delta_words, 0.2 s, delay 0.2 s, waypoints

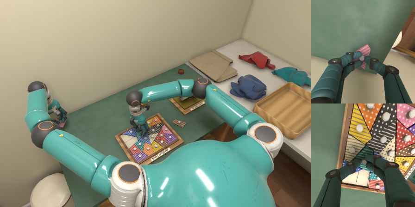R -86 846 596, 5 100 -3, 80 -5 -59, 11, tips 0 -14 145, 12 13 147, -12 14 146. L -512 825 650, 3 100 4, -65 5 -76, 4, tips 0 11 145, 12 -11 146, -12 -9 146. Base. Camera 882, -1 73 68, 100 1 0

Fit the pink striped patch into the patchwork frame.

R up 6 open 3t500498500i500502500m500500500 L right 5 up 2 near 1 cw 3 close 4t500495498i500503499m500502499 B500500500
